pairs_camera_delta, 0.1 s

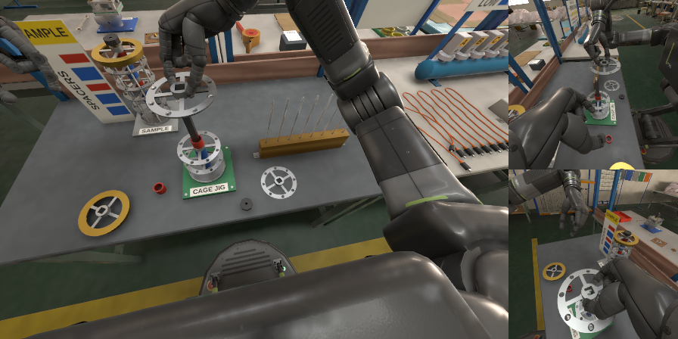R -130 -151 301, -29 79 55, -83 -49 26, 16, tips 15 25 124, 15 67 125, 6 45 63, -10 43 56, -22 42 51. L -369 -133 279, 25 80 55, -84 46 -29, 29, tips 15 -16 124, 15 -77 126, 6 -44 74, -10 -40 66, -21 -39 59. Base. Head -11 53. Camera 540, 3 -50 -87

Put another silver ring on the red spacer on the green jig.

R: position x=-22 y=-8 z=+31 rotation rx=-0.1 ry=-0.1 rz=+0.5 grip=-15 thumb thumb_x=+2 thumb_y=+21 thumb_z=-6 index index_x=+3 index_y=-19 index_z=-6 middle middle_x=+0 middle_y=+0 middle_z=+0 ring ring_x=+0 ring_y=-1 ring_z=+0 little little_x=+0 little_y=+0 little_z=+0 | L: position x=+0 y=+0 z=+0 rotation rx=+0.0 ry=-0.1 rz=+0.0 grip=-1 thumb thumb_x=+0 thumb_y=+0 thumb_z=+0 middle middle_x=+0 middle_y=+0 middle_z=+0 ring ring_x=+0 ring_y=+0 ring_z=+0 little little_x=-1 little_y=+0 little_z=+0 | base forward=+0 left=+0 turn_left=+0.0
